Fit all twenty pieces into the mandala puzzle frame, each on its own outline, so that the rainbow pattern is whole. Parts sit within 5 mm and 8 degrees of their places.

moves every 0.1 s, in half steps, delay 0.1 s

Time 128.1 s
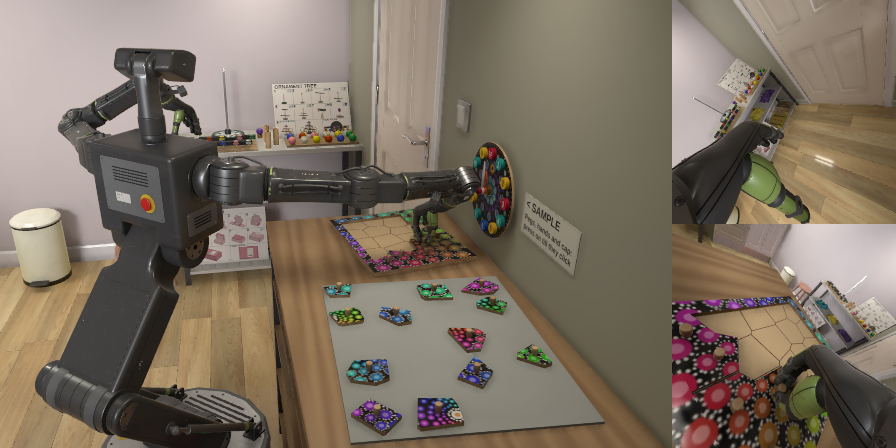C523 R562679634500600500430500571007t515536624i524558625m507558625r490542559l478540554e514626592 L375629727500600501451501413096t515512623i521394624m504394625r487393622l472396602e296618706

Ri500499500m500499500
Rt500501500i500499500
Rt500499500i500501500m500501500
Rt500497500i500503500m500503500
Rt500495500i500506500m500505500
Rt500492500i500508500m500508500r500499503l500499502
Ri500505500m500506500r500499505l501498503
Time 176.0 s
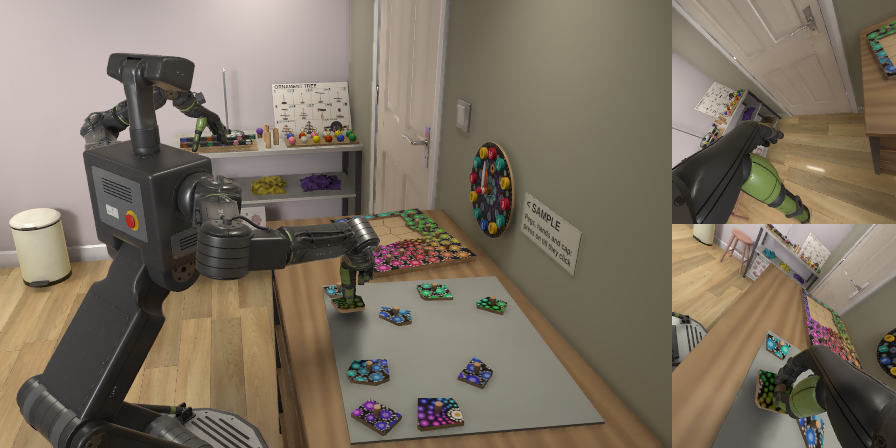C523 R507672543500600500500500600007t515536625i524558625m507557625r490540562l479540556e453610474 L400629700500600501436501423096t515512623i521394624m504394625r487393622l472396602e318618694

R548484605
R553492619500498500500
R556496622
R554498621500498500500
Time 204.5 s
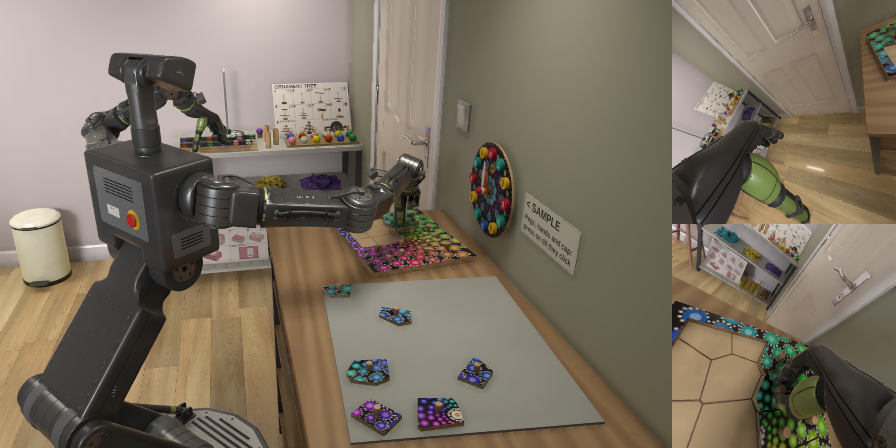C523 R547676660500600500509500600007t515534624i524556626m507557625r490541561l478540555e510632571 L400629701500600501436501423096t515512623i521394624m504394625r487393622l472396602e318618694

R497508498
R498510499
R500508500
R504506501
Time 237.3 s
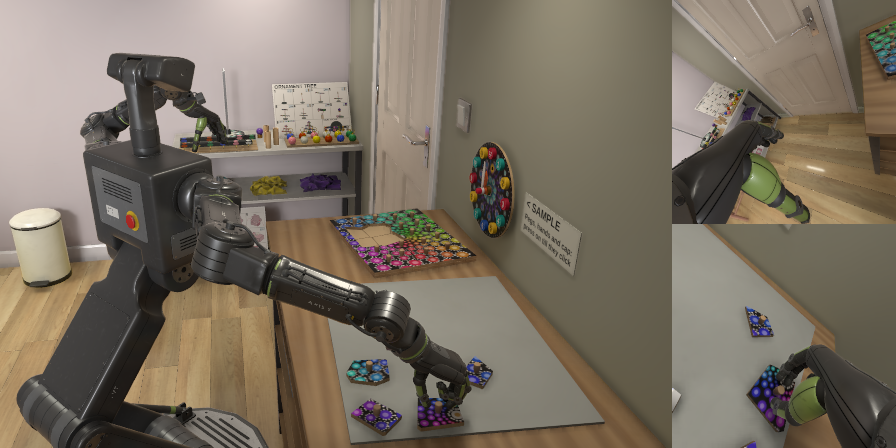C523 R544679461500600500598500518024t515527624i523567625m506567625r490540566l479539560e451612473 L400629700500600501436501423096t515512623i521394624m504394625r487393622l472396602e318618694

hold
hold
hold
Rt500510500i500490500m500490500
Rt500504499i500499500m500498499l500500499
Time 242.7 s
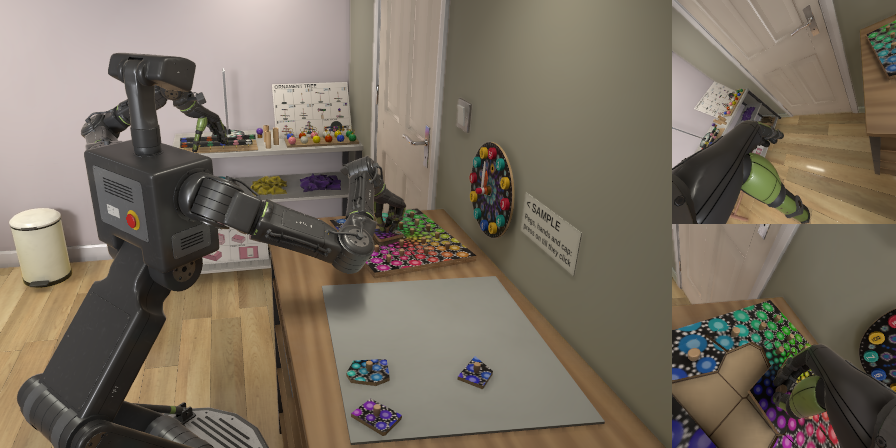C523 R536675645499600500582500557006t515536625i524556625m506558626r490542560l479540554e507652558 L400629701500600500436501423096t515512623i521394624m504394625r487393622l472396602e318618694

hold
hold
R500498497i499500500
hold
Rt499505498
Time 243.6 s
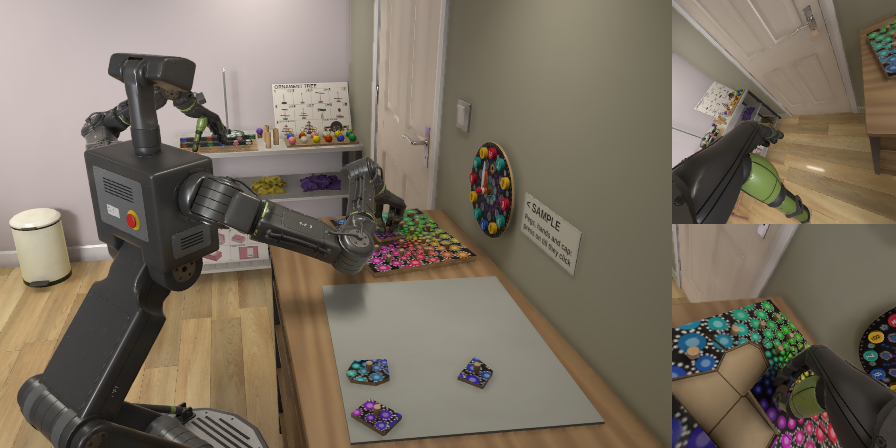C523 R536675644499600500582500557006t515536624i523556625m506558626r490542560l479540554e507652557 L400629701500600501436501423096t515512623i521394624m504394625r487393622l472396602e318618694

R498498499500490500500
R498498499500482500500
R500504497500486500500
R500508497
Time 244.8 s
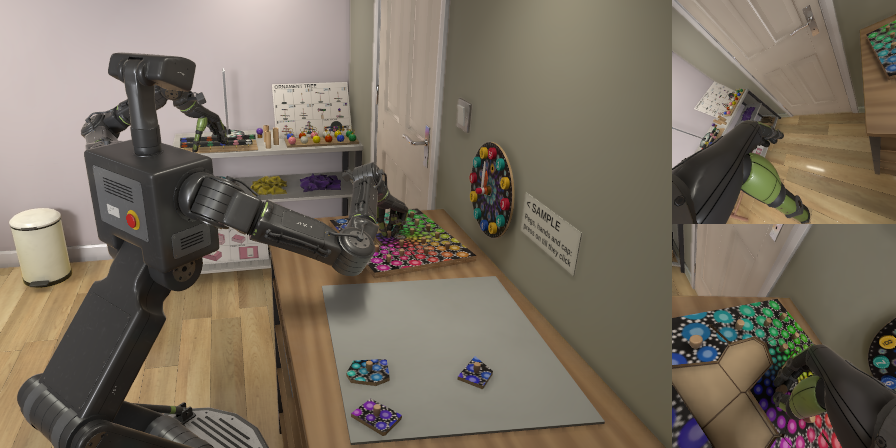C523 R537679644499600500577500564006t515536624i523555625m506558625r490542560l479540554e507652555 L400629701500600501436501423096t515512623i521394624m504394625r487393622l472396602e318618694

hold
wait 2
Rt500502499m500498499
Rt500501500m500499500
Rt500498500i500502500m500502500
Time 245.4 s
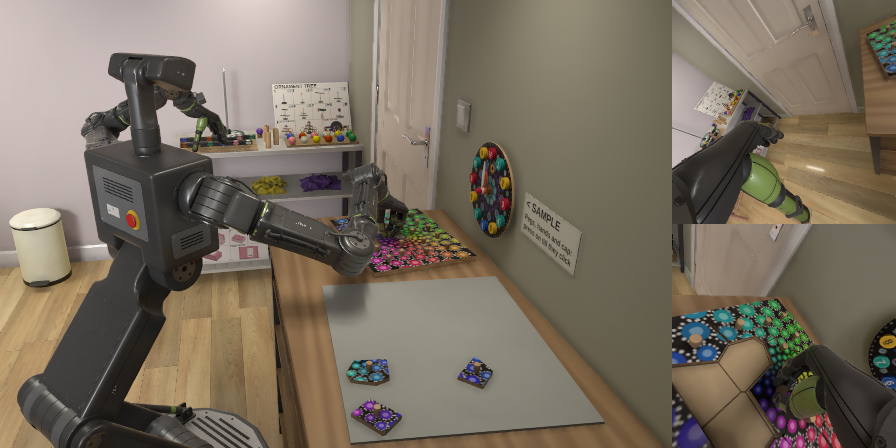C523 R537679644499600500577500564006t515535624i523555625m506558625r490542560l479540554e507652554 L400629701500600501436501423096t515512623i521394624m504394625r487393622l472396602e318618694

Rt500496500i500505500m500505500
Rt500492500i500510501m500509500r500499502l500500501
Rr500498503l500499502
Ri500506500m500504500r500498503l500498503
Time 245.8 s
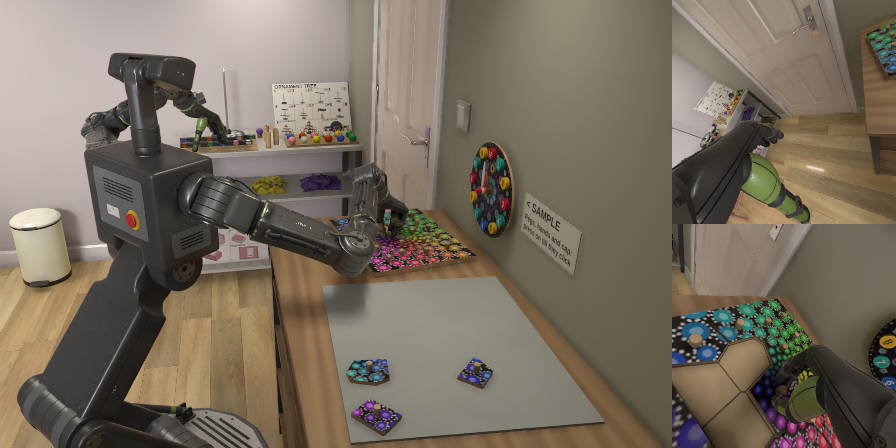C523 R537679644499600500577500564019t515529624i523563625m506565626r490541561l479540555e507652554 L400629701500600501436501423096t515512623i521394624m504394625r487393622l472396602e318618694

Rr500499503l501499503
hold
Rr500500502
R498494499l500500501
R498484499r500501502l500500501
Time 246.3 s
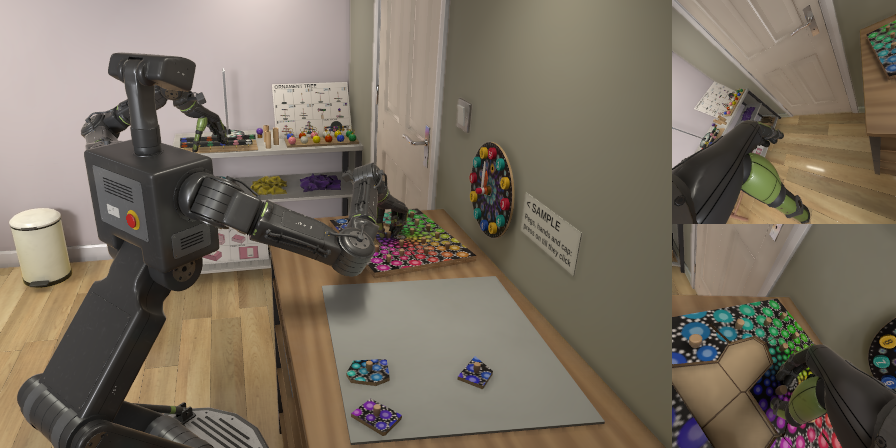C523 R537679644499600500577500564025t515526624i523566625m506567626r490539565l479539558e507652555 L400629701500600501436501423096t515512623i521394624m504394625r487393622l472396602e318618694

R500470493
R503460482500502500500
R507460463
R511466439500504500500
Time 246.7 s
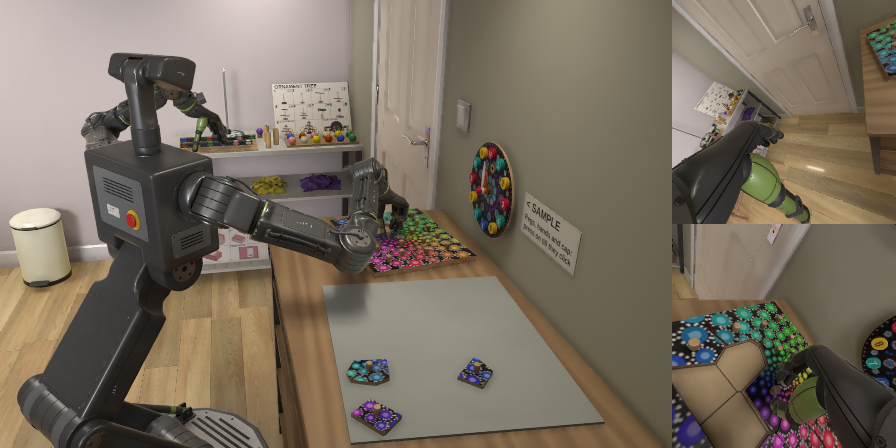C523 R537674642500600500577500564025t515526624i523566625m506567626r490540566l479539559e508650554 L400629701500600500436501423096t515512623i521394624m504394625r487393622l472396602e318618694

R516476411500506500500
R521484390500508500500
R523490377500508500500
R524494372500508500500
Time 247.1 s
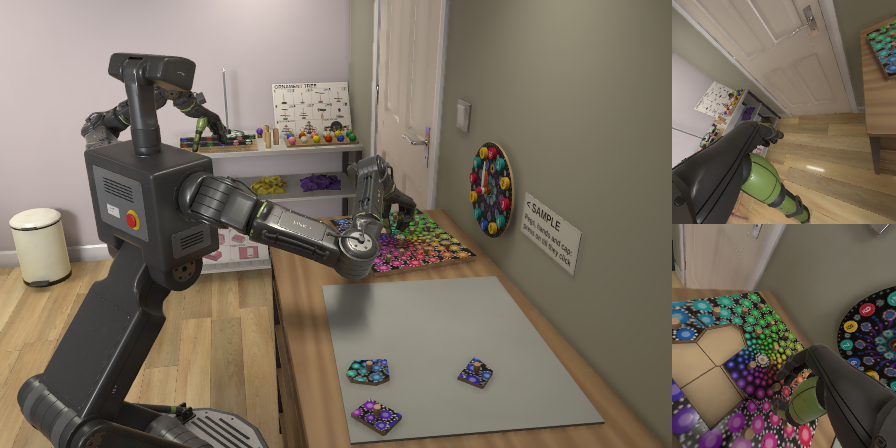C523 R541668622500600500580500560025t515526624i523566625m506567626r490540566l479539559e508644532 L400629701500600500436501423096t515512623i521394624m504394625r487393622l472396602e318618694

R524498372500508500500
R523498374500508500500
R523496374500508500500
R522494376499508502500e443344414
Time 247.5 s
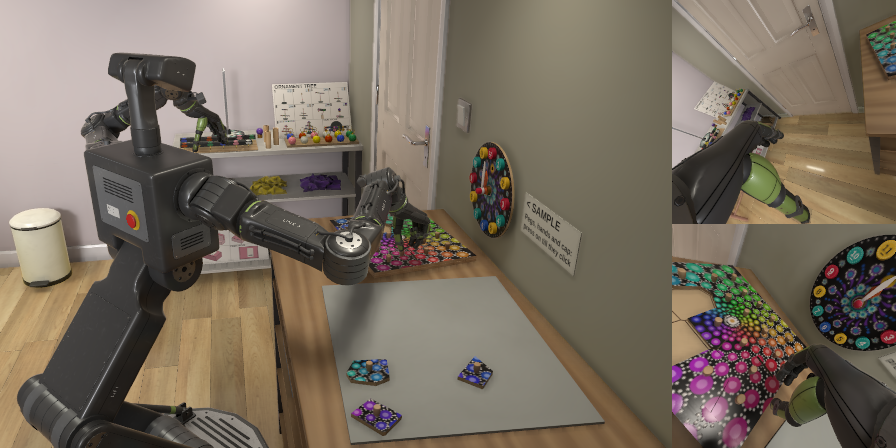C523 R547668594500600500583499555025t515526624i523566625m506567626r490540566l479539559e500624506 L400629700500600501436501423096t515512623i521394624m504394625r487393622l472396602e318618694

R521494373499508502500e436350438
R524494372500508500500e433380456
R525494371501508498500e437410468
R524496372500508500500e442436474
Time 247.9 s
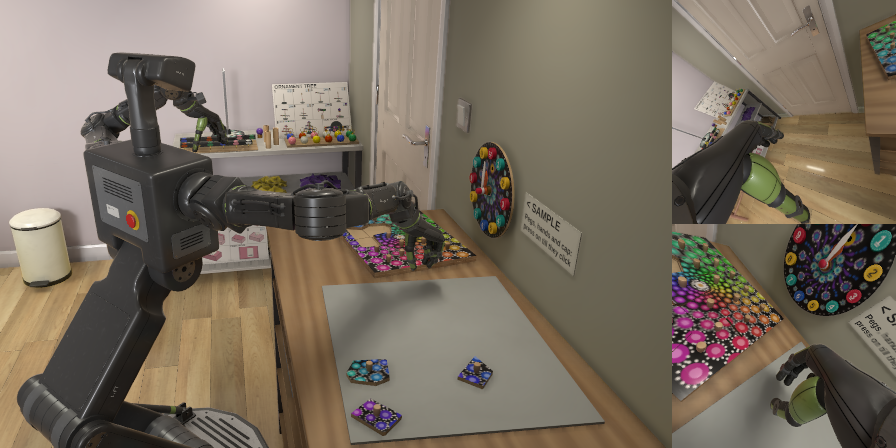C523 R551668571499600500586501551025t515526624i523566625m506567626r490540566l479539559e489601497 L400629700500600501436501423096t515512623i521394624m504394625r487393622l472396602e318618694

R523496374500508500500e451462475
R523498374498508499500e457482474
R523498374498508499500
R522498376500508500500
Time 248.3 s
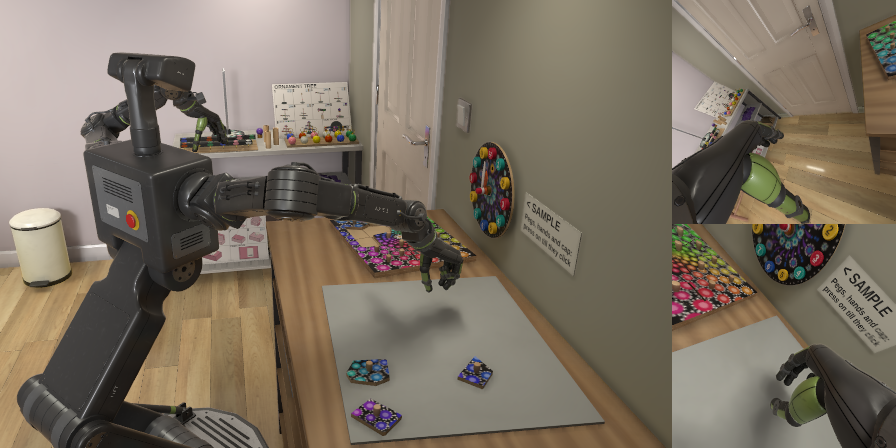C523 R557668543500600500589500546025t515526624i523566625m506567626r490540566l479539559e478592491 L400629700500600501436501423096t515512623i521394624m504394625r487393622l472396602e318618694

R523496377500508500500
R522498376499508502500
R521498380497508500500
R519498386498506499500
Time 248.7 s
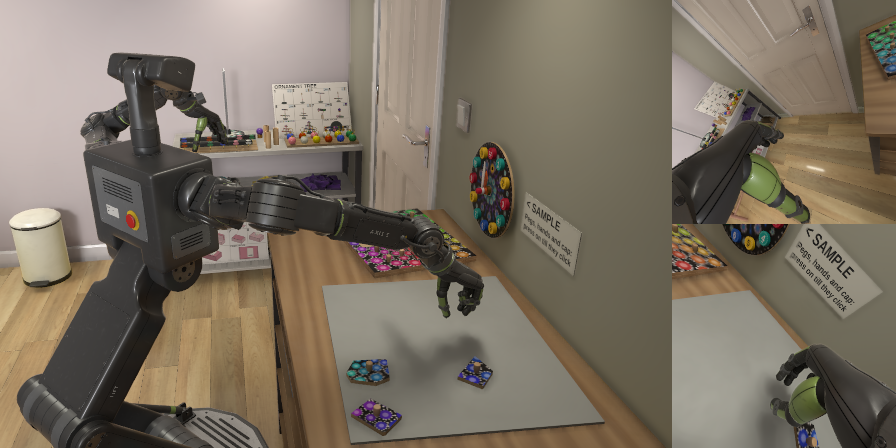C523 R563668513500600501592500539025t515526624i523566625m506567626r490540566l479539559e471599484 L400629700500600501436501423096t515512623i521394624m504394625r487393622l472396602e318618694

R517498399498506499500
R516500418
R512502442497504500500
R505504465
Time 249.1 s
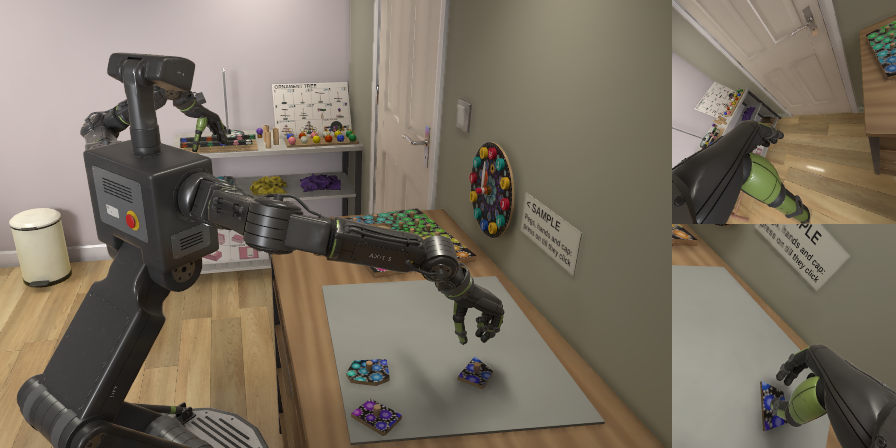C523 R567668492500600500593500536025t515526624i523566625m506567626r490540566l479539559e472605483 L400629700500600501436501423096t515512623i521394624m504394625r487393622l472396602e318618694

R503506482500502500500
R501506496
R500504500
hold
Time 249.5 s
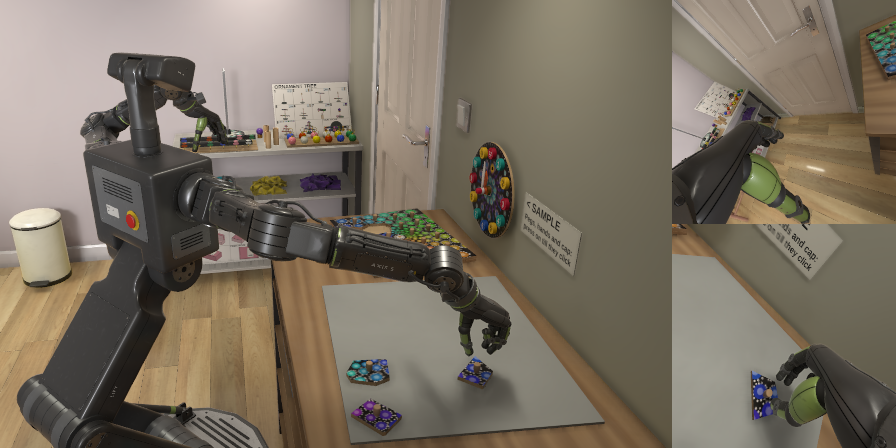C523 R568670489500600500594500534025t515526624i523566625m506567626r490540566l479539559e473607483 L400629700500600501436501423096t515512623i521394624m504394625r487393622l472396602e318618694

R499498502
hold
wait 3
R499498504
hold
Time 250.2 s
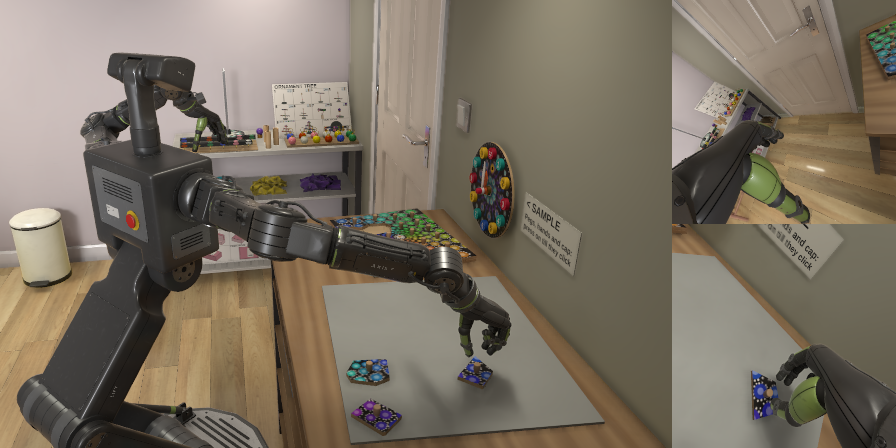C523 R568670489500600500594500534025t515526624i523566625m506567626r490540566l479539559e473606483 L400629700500600501436501423096t515512623i521394624m504394625r487393622l472396602e318618694

hold
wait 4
R498508503
R496522502
R497534500
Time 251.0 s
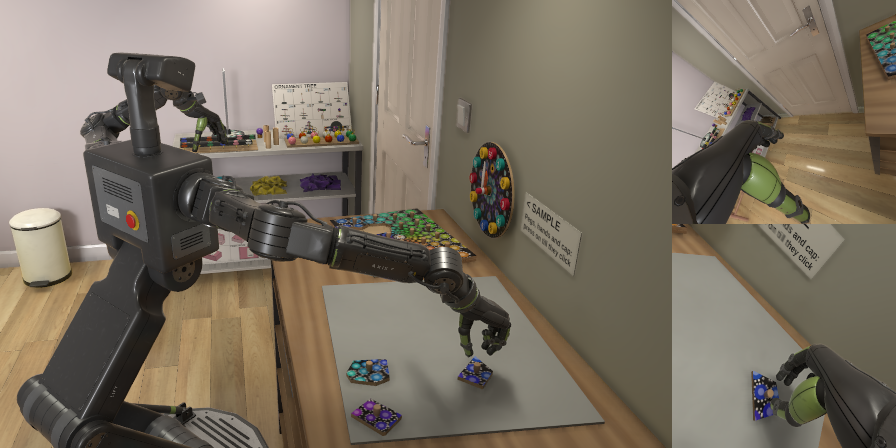C523 R568672489500600500594500534025t515526624i523566625m506567626r490540566l479539559e473607483 L400629700500600501436501423096t515512623i521394624m504394625r487393622l472396602e318618694

R499538502
R499530502
R499520502
R499508502
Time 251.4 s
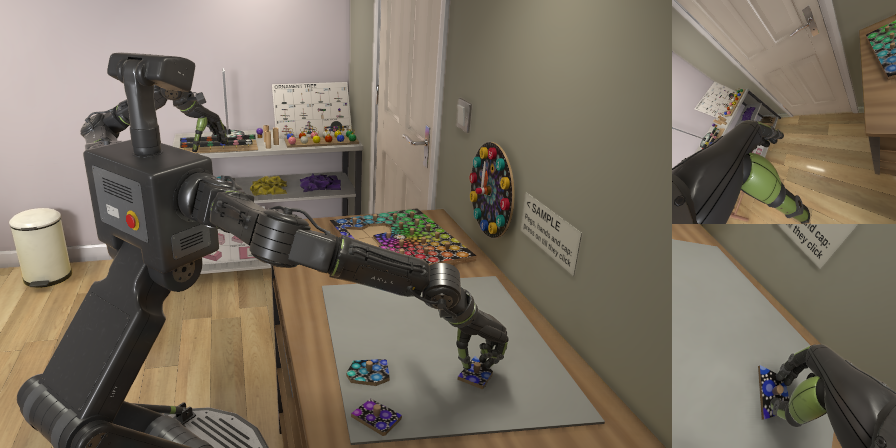C523 R568679489500600500594500534025t515526624i523566625m506567626r490540566l479539559e474610483 L400629700500600501436501423096t515512623i521394624m504394625r487393622l472396602e318618694

hold
hold
hold
R499498502t500511500i500490500m500489500
Rt501504499i500499500m500498499r500500499
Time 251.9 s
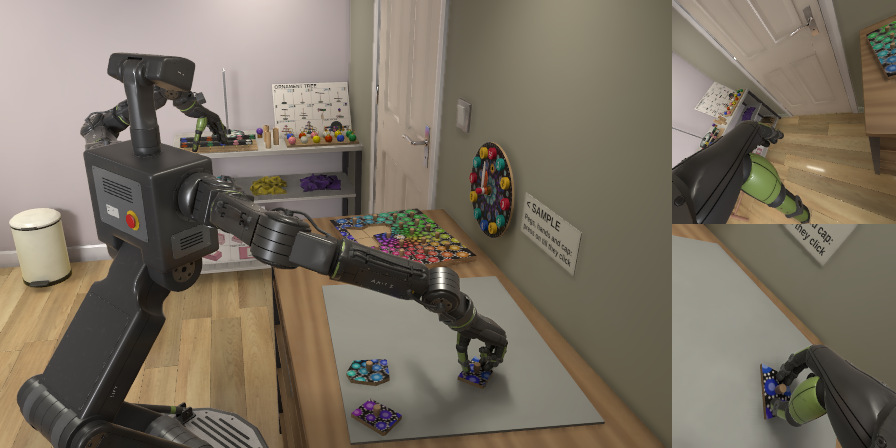C523 R568680489500600500594500534025t515526624i523566625m506567626r490540566l479539559e474610483 L400629700500600501436501423096t515512623i521394624m504394625r487393622l472396602e318618694

Rt500504500i500497500m500496500r500499500
Rt500504500i500495500m500495500r500499500
Rt500503500i500496500m500495500r500500501
Rt500504500i500495500m500496500r500501500
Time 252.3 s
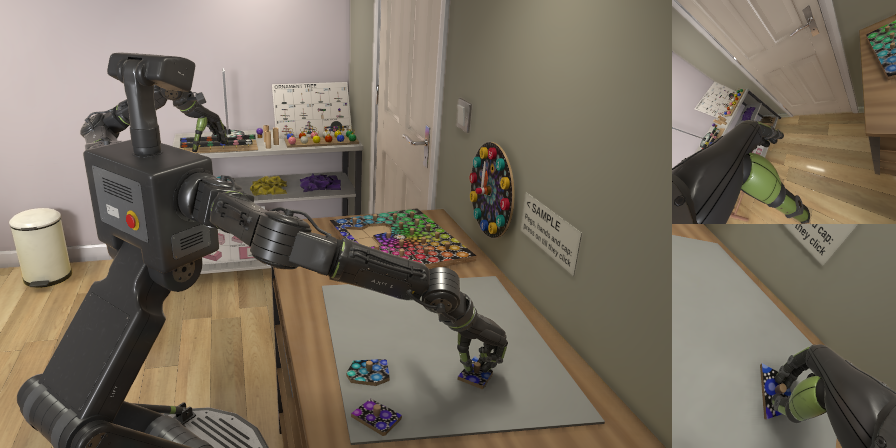C523 R568681489500600500594500534010t515534624i524559626m506559626r490540566l479539559e474610483 L400629700500600501436501423096t515512623i521394624m504394625r487393622l472396602e318618694

Rt500504499i500498499m500498499r500501499
Rr500500497l500501498
R499492502t500505498i500498499m500497498r500500497
R499480502m500497499r500500497l501500497
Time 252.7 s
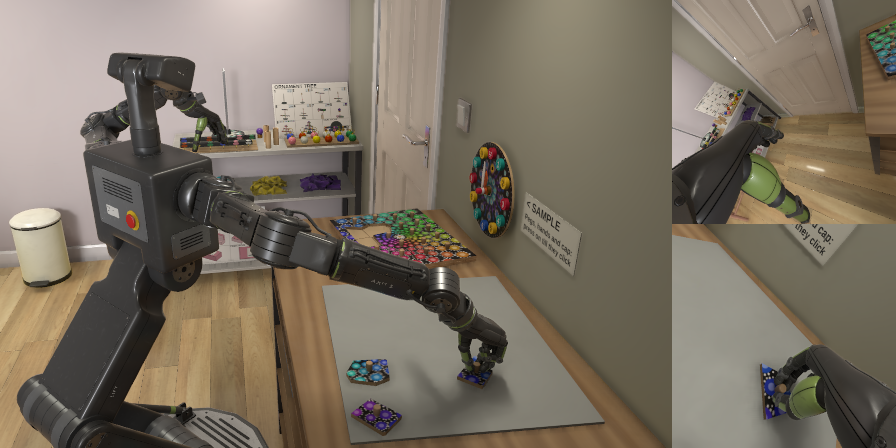C523 R568680489500600500594500534007t515536624i524558625m506558625r490540564l479539558e474610483 L400629700500600501436501423096t515512623i521394624m504394625r487393622l472396602e318618694

R497466508t500504499r500500497l500500498
R495454518498496499500r500501498
R488454538500494500500
R480460559500490500500
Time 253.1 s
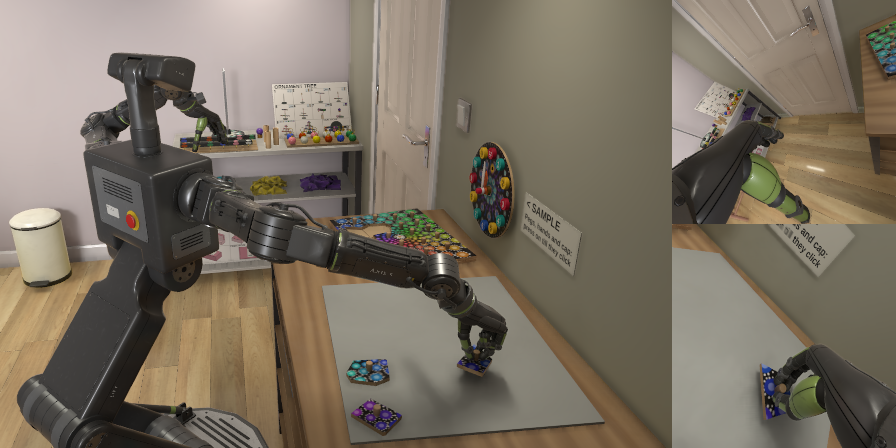C523 R566672493500600500593500536006t515536624i524557625m506557625r490541561l478540556e472606482 L400629700500600501436501423096t515512623i521394624m504394625r487393622l472396602e318618694

R474472585500486500500
R468482607500482500500e489464505
R463490621500480500500
R461496624500480500500
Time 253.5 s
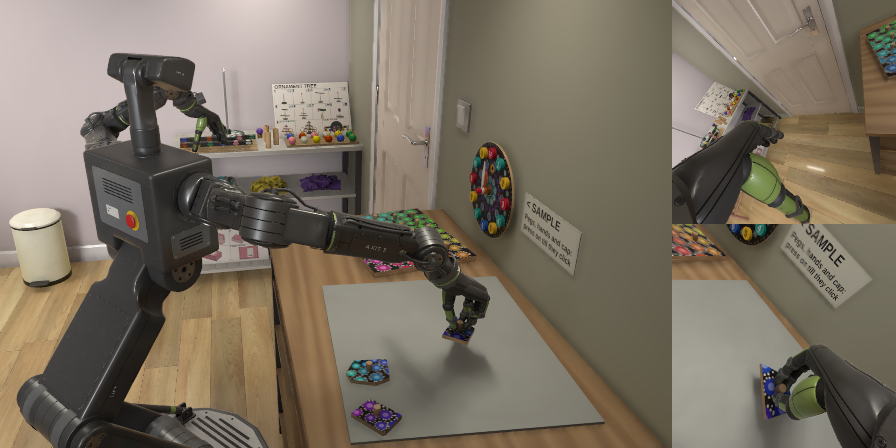C523 R561668511500600499589500546006t515536624i524557625m506557625r490541561l478540556e470601482 L400629700500600501436501423096t515512623i521394624m504394625r487393622l472396602e318618694

R461498624502480501500
R461498624502478501500r500500499l501501499
R462498623500478500500
R461500624500480500500
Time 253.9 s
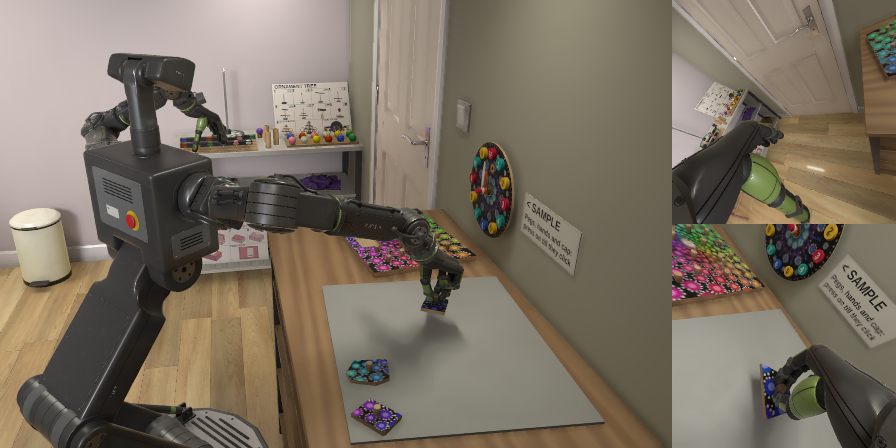C523 R552668537500600499581500559006t515536624i524557625m506557625r490541561l479540555e472595485 L400629700500600501436501423096t515512623i521394624m504394625r487393622l472396602e318618694

R461498624502480501500t501504499
R461498624502480501500
R461498624500478500500
R461500624500478500500
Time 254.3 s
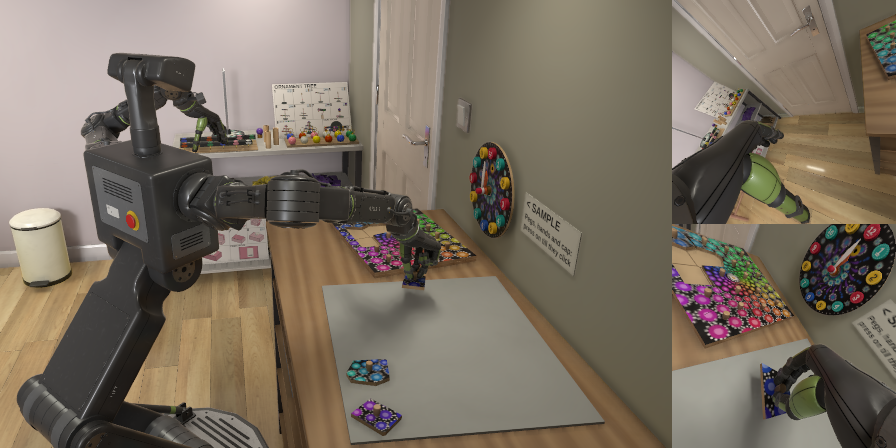C523 R543668567500600499569501572006t516536624i524557625m506557625r490541560l479540555e483597492 L400629700500600501436501423096t515512623i521394624m504394625r487393622l472396602e318618694

R462500623502480501500
R462500623503480500500
R462498623501480498500
R461498624500480500500
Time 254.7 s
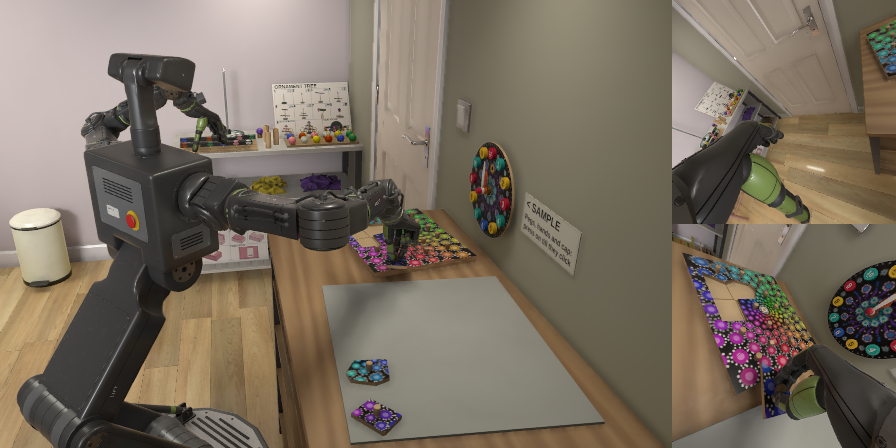C523 R534668593500600500557500582006t516536624i524557625m506557625r490541560l479540555e496616501 L400629700500600501436501423096t515512623i521394624m504394625r487393622l472396602e318618694

R461498624502478501500e557630599
R460500623502478501500e547606614
R458500625500478500500e537582624
R458498625501478498500
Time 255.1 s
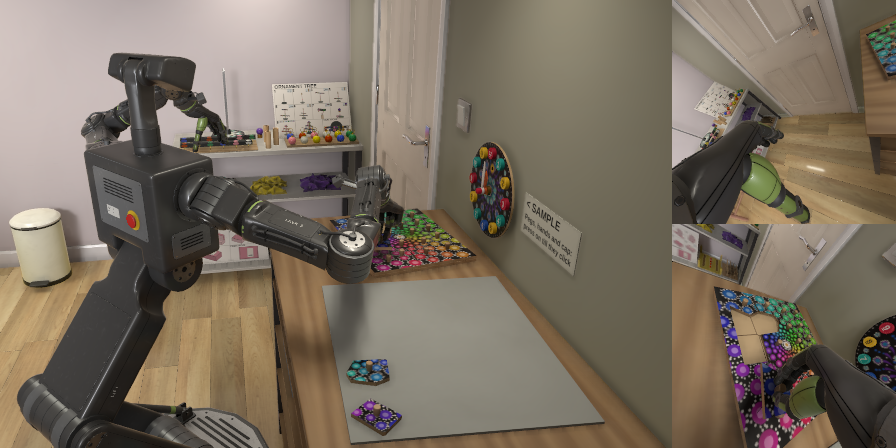C523 R526669620499600500544501590006t516536624i524557625m506557625r490541560l479540555e507640525 L400629700500600501436501423096t515512623i521394624m504394625r487393622l472396602e318618694

R459498620501480498500
R460500612500482500500
R467502599500482500500
R472506581501486498500
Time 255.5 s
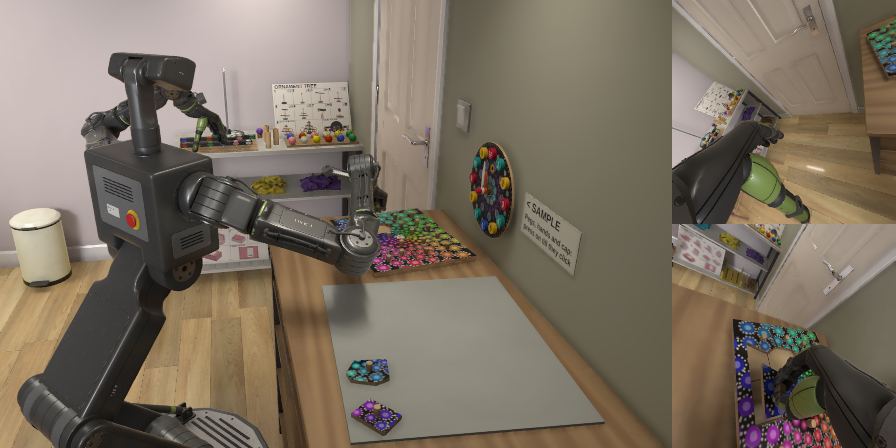C523 R518669644500600499531501595006t516536624i524557625m506557625r490541560l479540555e509647550 L400629701500600501436501423096t515512623i521394624m504394625r487393622l472396602e318618694

R480512557501490498500t499505498i499497499
R487516535503494500500t499506498
R493522517r500501499l500500499
R497526505t500505499
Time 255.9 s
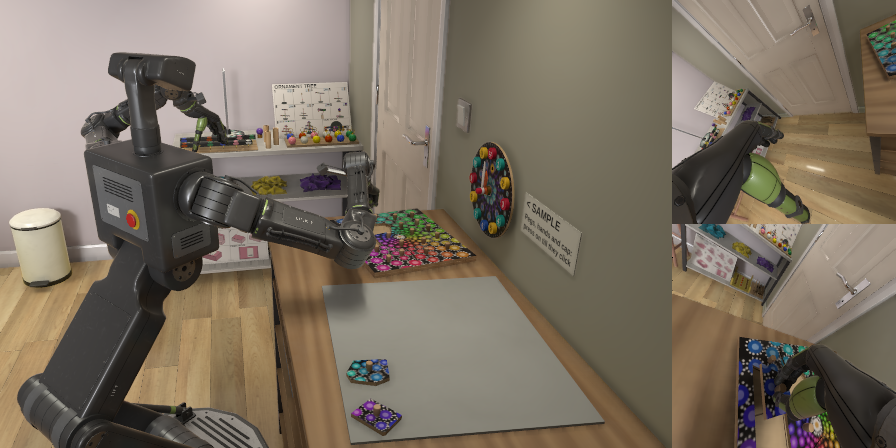C523 R515672654500600500526500597006t515536624i524557625m506557625r490541560l479541554e508650558 L400629701500600501436501423096t515512623i521394624m504394625r487393622l472396602e318618694

R498520499500500500500m500497499
R500508497
hold
hold
